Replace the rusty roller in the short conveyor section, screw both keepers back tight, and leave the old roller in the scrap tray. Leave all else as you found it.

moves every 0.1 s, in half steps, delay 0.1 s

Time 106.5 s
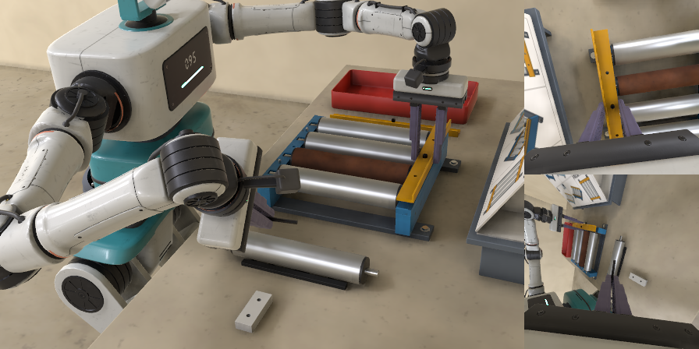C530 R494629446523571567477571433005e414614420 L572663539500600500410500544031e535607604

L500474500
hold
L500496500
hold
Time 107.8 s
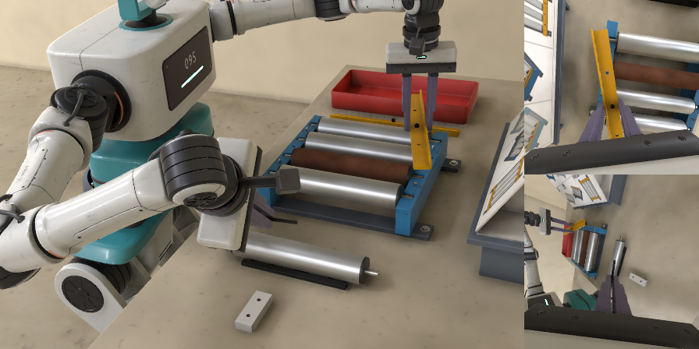C530 R494629446523571567478571433005e414614420 L570653555501600500401501510031e535602617

L487496584500438502500
L485498586500438502500
L485500586500438502500
L485500586500438502500
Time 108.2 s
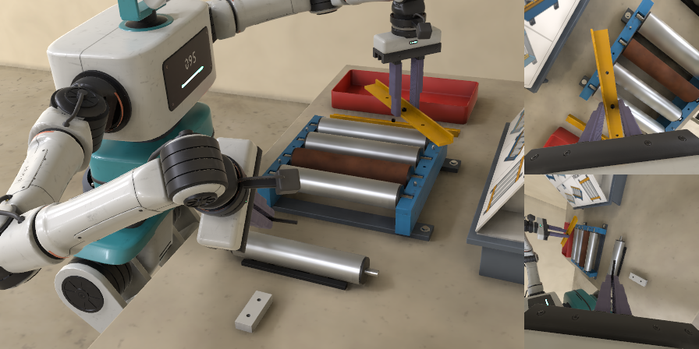C530 R494629446523571567478571433005e414614420 L567653574500600500407500464031e531604635

L487500584500438502500
L487502584502438500500e463500568
L486508580502442500500e461500565
L488512574500446502500
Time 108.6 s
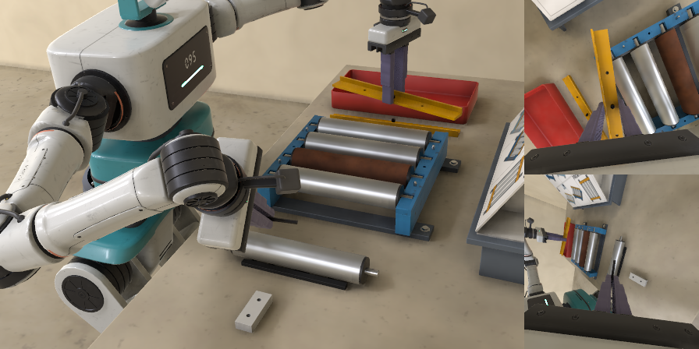C530 R494629446523571567477571433005e413614420 L565653590500600500430500429031e524605650

L490530557500458502500
L494548537500474500500
L498566516502488500500
L498576504
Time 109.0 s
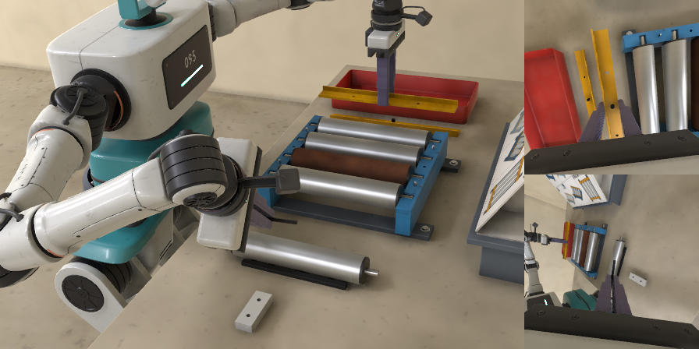C530 R494629446523571567477571433005e413614420 L563660603500600500456500410031e517608661

L500578500
L500574500
L500558500
L500544500
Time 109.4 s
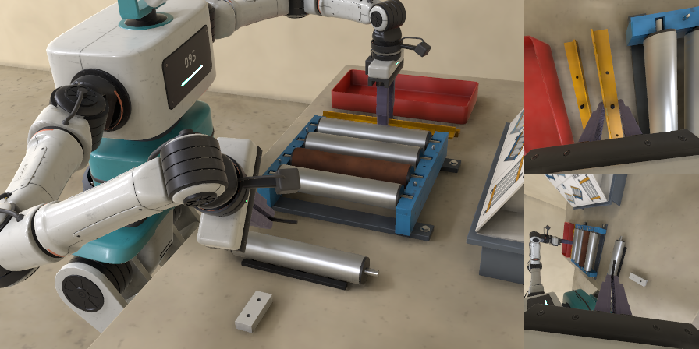C530 R494629446523571567477571433005e413614420 L563679603500600501457501410031e516613662

L500528500
L500516500
L500508500
L500504500
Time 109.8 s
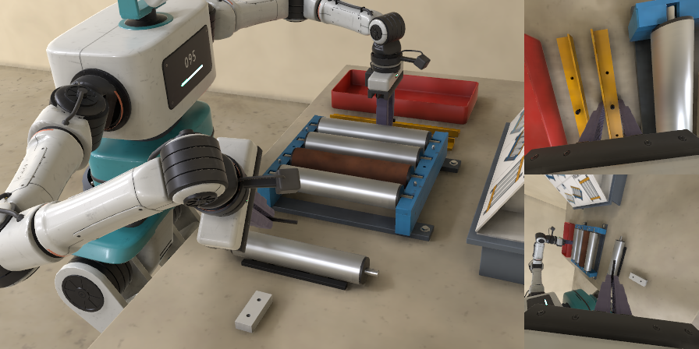C530 R494629446523571567477571433005e413614420 L563684603500600501457500410031e516615662

hold
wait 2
L500500500500500500514
L500500500500500500513
hold
